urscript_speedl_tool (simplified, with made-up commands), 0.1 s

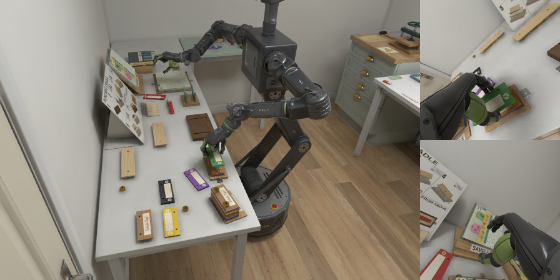R -295 754 1743, -67 74 4, -74 -67 5, 60, tips 15 10 124, 24 84 126, 7 84 125, -10 41 66, -21 39 60. L 24 846 1053, 0 100 -4, 98 1 22, 50, tips 15 -13 125, 24 -78 125, 6 -79 125, -10 -42 59, -21 -40 53. Base. Camera 927, 0 60 80, 100 -1 0

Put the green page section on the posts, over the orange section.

right: speedl(in_tool([0.000, 0.000, 0.000, 0.00, 0.00, 0.00]), a=5)
right: rq_move(96)
right: set_thumb([0.000, 0.000, 0.000])
right: set_index([0.000, 0.000, 0.000])
right: set_middle([0.000, 0.000, 0.000])
right: set_ring([0.000, 0.000, 0.000])
right: set_little([0.000, 0.000, 0.000])
left: speedl(in_tool([0.003, 0.004, 0.011, 0.12, 0.03, -0.01]), a=5)
left: rq_move(160)
left: set_thumb([0.000, 0.000, 0.000])
left: set_index([0.000, 0.000, 0.000])
left: set_middle([0.000, 0.000, 0.000])
left: set_ring([0.000, 0.000, 0.000])
left: set_little([0.000, 0.000, 0.000])
set_base([0.000, 0.000, 0.00])
